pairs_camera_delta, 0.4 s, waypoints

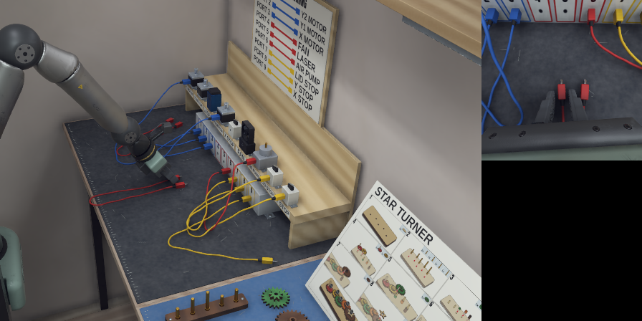R -199 45 1785, 45 54 71, 53 48 -70, 23. Camera 1025, 4 -84 -54

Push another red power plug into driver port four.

position x=+0 y=+0 z=+0
